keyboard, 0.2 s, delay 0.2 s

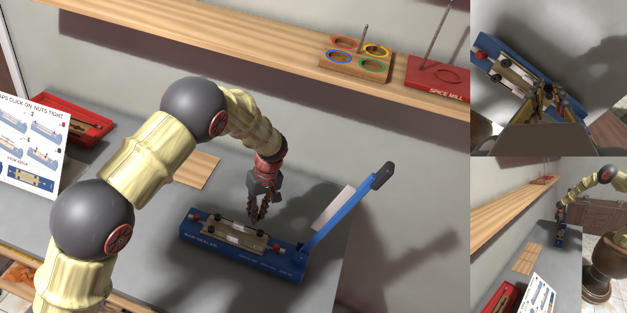R 155 953 780, 0 100 1, 93 0 36, 19. Base. Camera 1081, 6 68 73, 100 -9 0

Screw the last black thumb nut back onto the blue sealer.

> a1 s21 q23 x10
